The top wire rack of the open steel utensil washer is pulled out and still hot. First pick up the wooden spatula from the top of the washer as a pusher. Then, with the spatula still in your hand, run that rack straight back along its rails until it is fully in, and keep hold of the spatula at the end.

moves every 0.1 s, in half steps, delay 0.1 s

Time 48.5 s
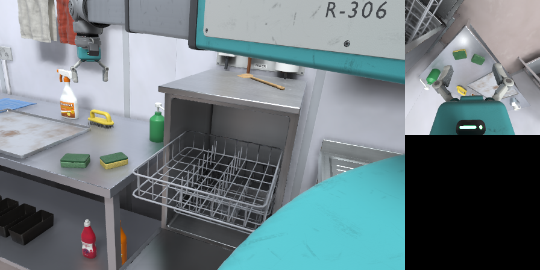C520 R418544457500600500415500448070e433495437

hold
R513500509
R533500522502500501500
R556500538505502505500
R576498551507504504500
R586498557507502504500
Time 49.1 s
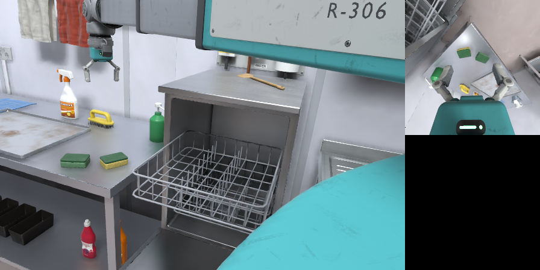C520 R427544463498600503414500449070e440495440

R589498560507502504500
R587498561507504504500
R587498559507502504500
R589498558509502504500
R589498558509504502500
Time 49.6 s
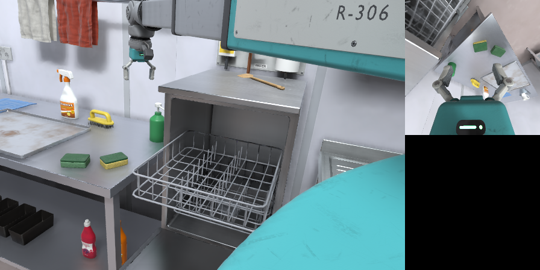C520 R451543480494599509413499450070e463495452

R588498557507504502500
R588498557507502502500
R591498558507502502500
R590498556505502503500
R590498556505502503500
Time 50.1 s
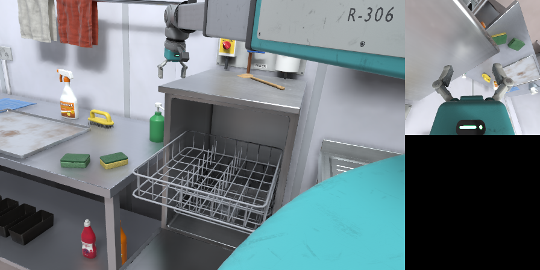C520 R476543496492598516412500453070e486495463

R590498554505504503500
R592498554505504503500
R591498552504502501500
R591498552504502501500
R593498551504504501500
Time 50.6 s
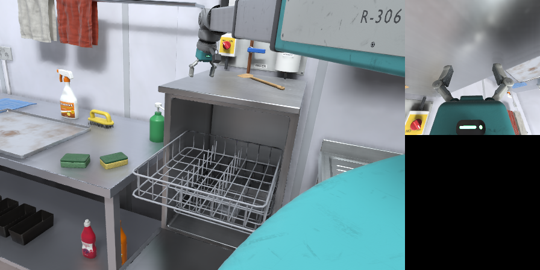C520 R501543511490597520411500455070e509495475

R593498551
R592498549502502499500
R592500549
R596500546500504500500
R596500546
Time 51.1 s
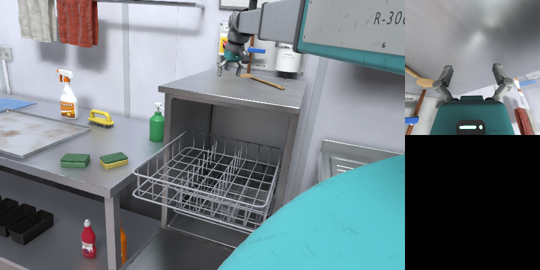C520 R526542525490597522410500457070e531495488

R594500547
R594500547502502499500
R594500547502504499500
R582498540
R560498529499502498500
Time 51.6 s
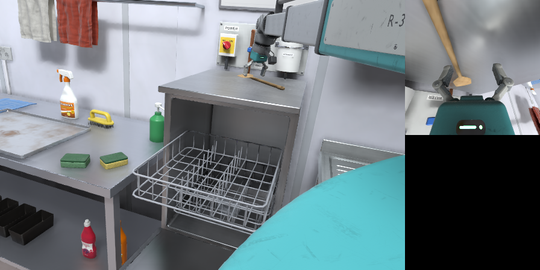C520 R552542538490597522409500460070e554495501

R533500516
R512500505
hold
hold
hold
R500504500
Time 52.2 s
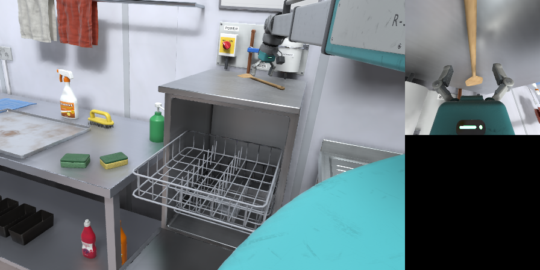C520 R558542541491597522408500460070e562495505

R500512500e500514500
R500518500e500518500
R500514500e500514500
hold
hold
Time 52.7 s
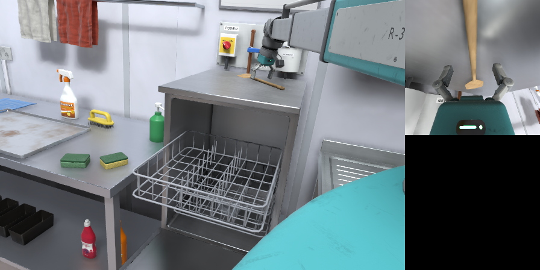C520 R558545541491597522408500460070e562498505

R500498500500500500460
R498500499500500500460
R495500497500500500460
R495500497500500500460
R498500499501500502460
R500500500501500502460
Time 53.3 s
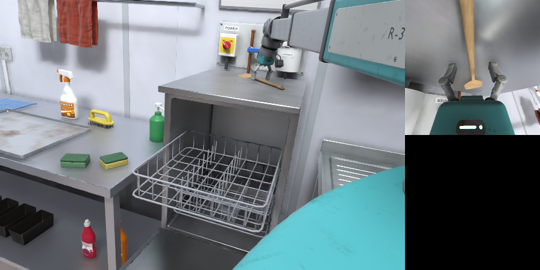C520 R558545540491597522408500460053e561498505

R502500499500500500460
R500498500500500500465
R500498500
hold
hold
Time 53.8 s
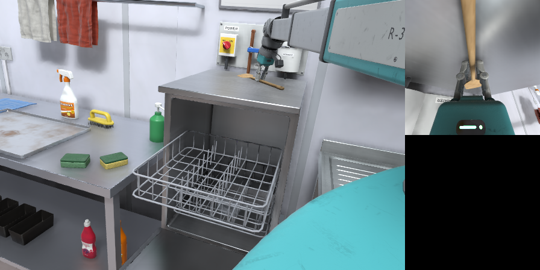C520 R558545540490597523408500460011e561498505

R500496500
R500482500e498482501
R500468500e498468501
R499462498e500462500
R502468499e500470500
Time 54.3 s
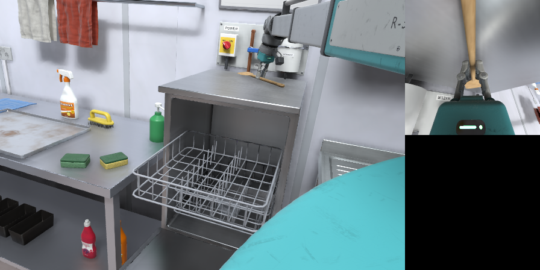C520 R558542541490597522408500460010e561494505

R500484500
hold
hold
hold
hold
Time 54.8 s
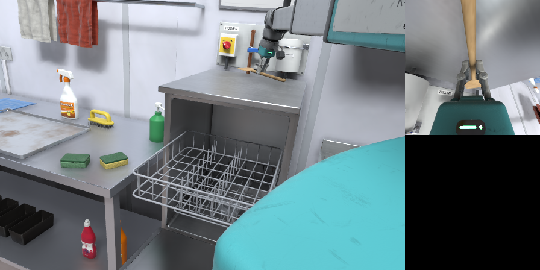C520 R558538540490597523408500460010e561490505

R489498476499504498500
R474498451499508498500
R460498424501510498500
R452500408501512498500
R448500400501514498500
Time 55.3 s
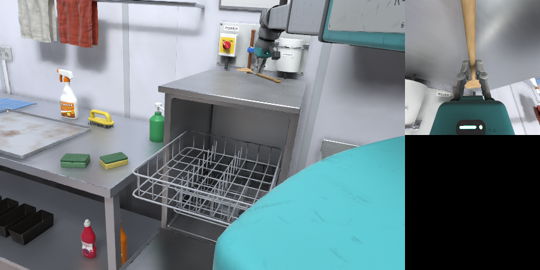C520 R551538528493597523406501466010e556490495

R448500400501514498500
R448498402499512496500
R448498402499512496500
R450500402501514498500
R449500400501514498500
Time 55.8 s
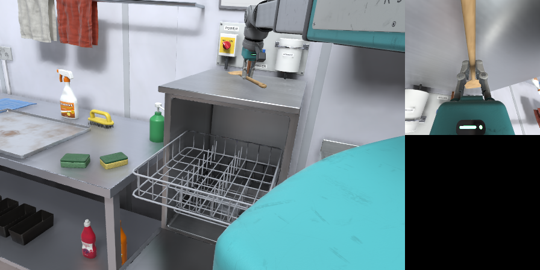C520 R537538501499597525403505478010e541490467

R450500402499514498500
R448500402499514498500
R450500402499512496500
R451498399499512496500
R449498400499512498500
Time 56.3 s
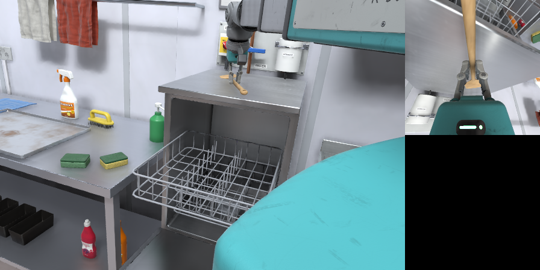C520 R523538474505597525401508491010e527491440

R450500402499514498500
R452500401499514498500
R452500401499512498500
R449498400499512498500
R449498400499514496500
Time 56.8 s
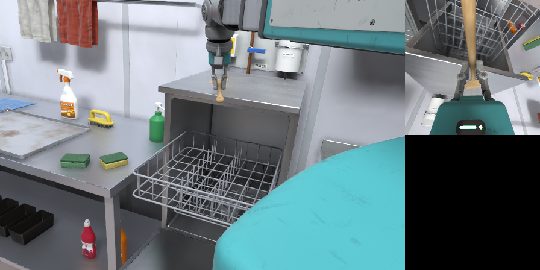C520 R510538446511596524401510503010e514490413

R451500399499514496500
R452500401499512498500
R451500399498512499500
R452498401498512499500
R450498402499512498500
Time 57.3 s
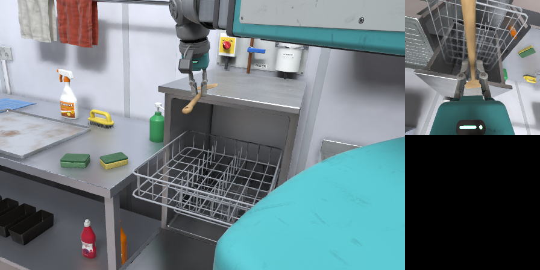C520 R497537418517596522402513516010e501490388

R449500400499512496500
R451500399497514497500
R452500401498514499500
R450500402498512499500
R451500404498512499500
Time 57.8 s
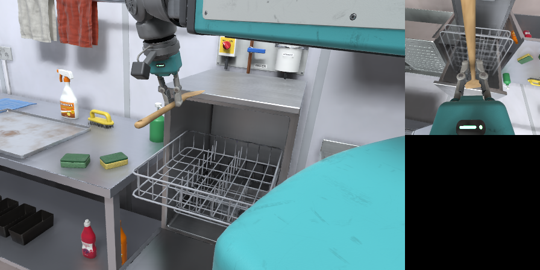C520 R483537391522596519405516528010e490490365

R462500423498510499500
R475500449498506499500
R487500475
hold
hold
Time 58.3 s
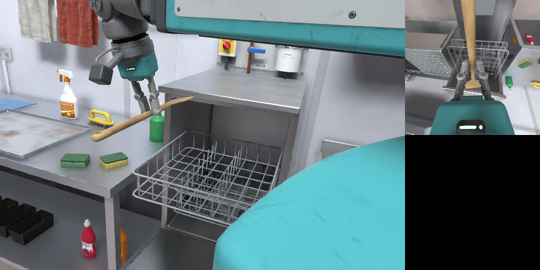C520 R476537375525595517407518533010e482490350

hold
R500502500
R500508500e500510500
R500516500e500518500
R500526500e500526500
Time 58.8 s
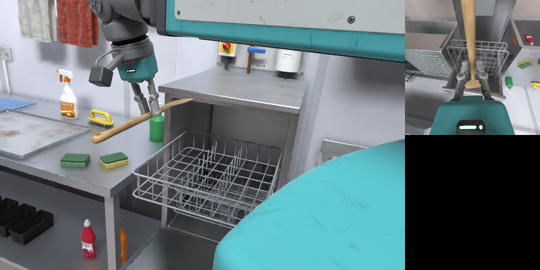C520 R476538376524596517407518533010e482491351

R500534500e500536500
R500542500e500540500
R500548500e502544499
R500556500e502544501
R500554500e502544501
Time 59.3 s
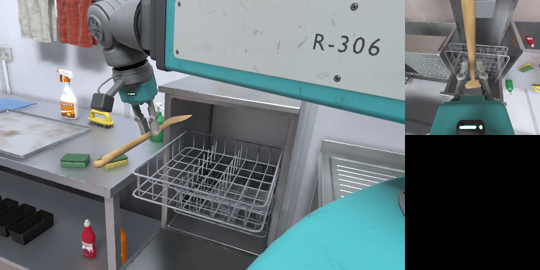C520 R476549376524596516407518533010e482501351

R500554500e500544500
R500556500e500544500
R500554500e500544500
R500554500e500544500
R500554500e500544500
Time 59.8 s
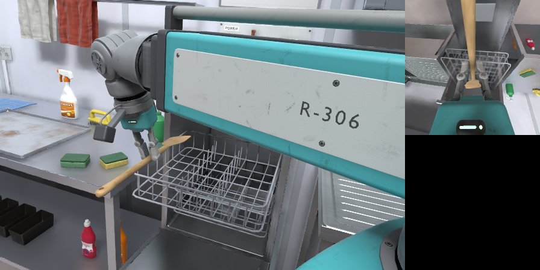C520 R476561376523596516407517533010e483513351

R500556500e502544499
R500556500e502544499
R500556500e500544500
R500556500e500544500
R500556500e500544500
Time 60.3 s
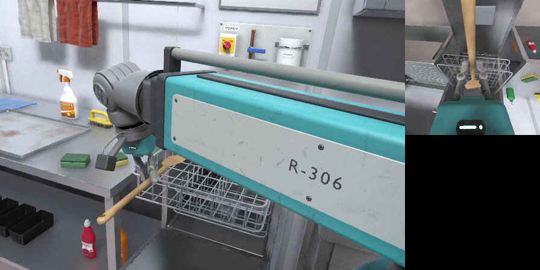C520 R476574376523596516407517533010e483526351

R500554500e500544500
R500554500e499544498
R500556500e500544500
R500556500e502544499
R500556500e502544499
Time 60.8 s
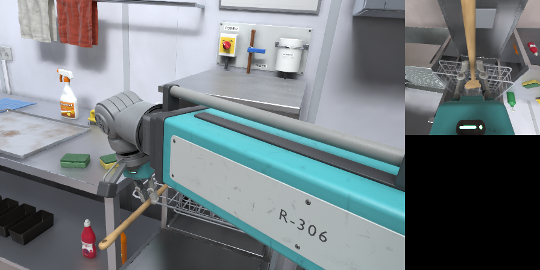C520 R476586376523596516407517533010e483538351

R500554500e499544498
R500554500e499544498
R500554500e502544499
R500554500e499544498
R500548500e499544498
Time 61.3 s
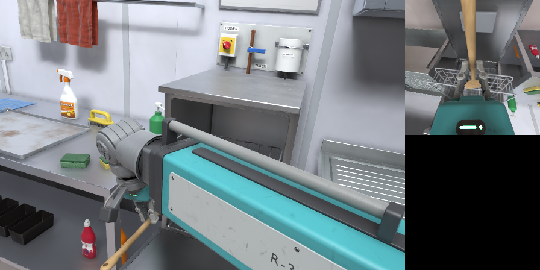C520 R476599376523596516407517533010e483551351

R500540500e497542497
R500528500e499530496
R500514500e499514498
hold
hold
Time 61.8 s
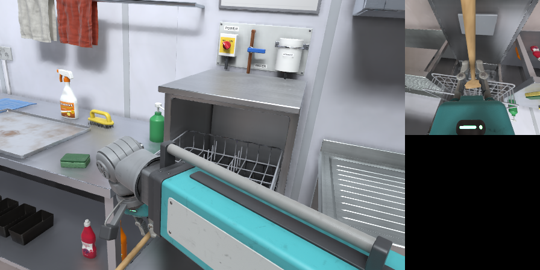C520 R476607376524596517407518533010e482560351

R501500502
R507500517
R513500532500502500500
R519498545
R521498552
R524500564502500499500
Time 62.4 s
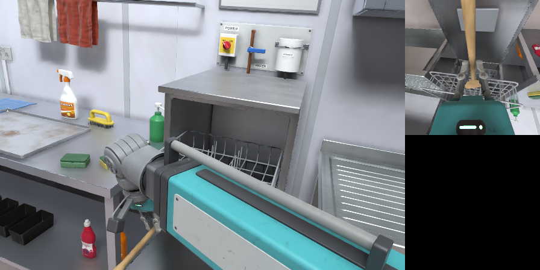C520 R478607382524596516408518534010e484560356

R527500576
R531500583
R533498588
R533500590
R533500590
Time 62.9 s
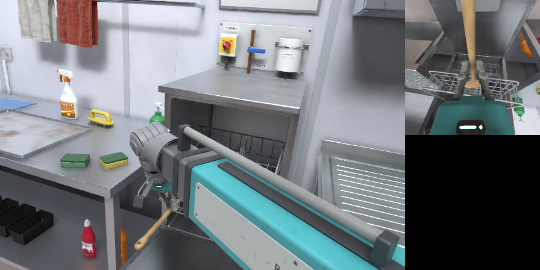C520 R486606403524596517408518534010e489560374

R533500588
R533500588
R533500590
R533500590
R529500583
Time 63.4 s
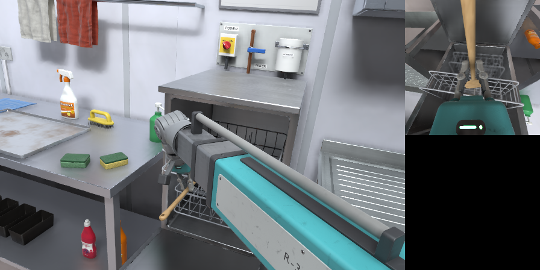C520 R495607427524596517408517534010e495560397

R526500572
R522500558
R517500547
R512500536
R510500530
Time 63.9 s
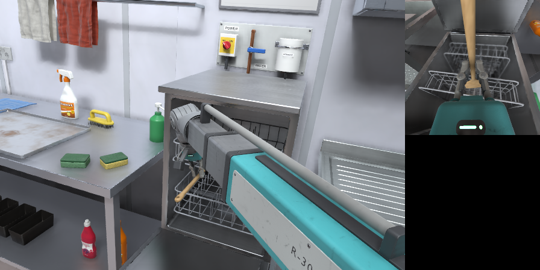C520 R502607446524596517408518534010e499560415

R509500525
R507500519
hold
hold
hold
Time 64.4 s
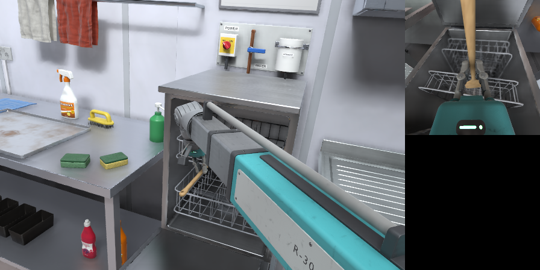C520 R504607452524596517408518534010e501560421

R501500504
R502500508
R504500507
R505500509
hold
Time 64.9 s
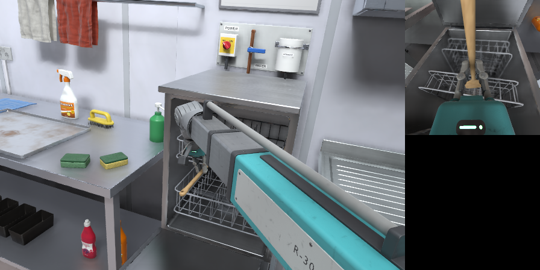C520 R504606452524596516408518534010e501560421

hold
R494500485
R484500459
R473498424
R466498408
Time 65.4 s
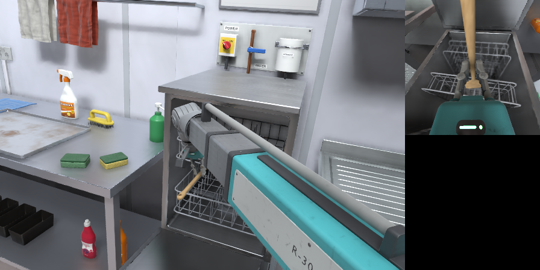C520 R502606446525595517408518534010e500560417

R472500423
R481500447
R491500474
R498500492
R500500500
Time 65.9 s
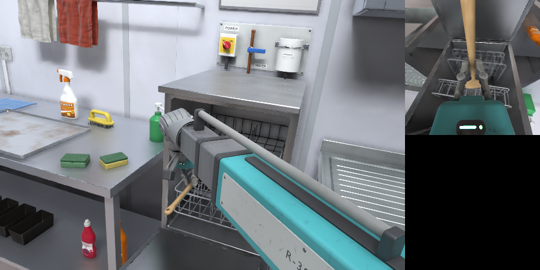C520 R496606431525595517408518534010e495560400

hold
hold
hold
hold
hold
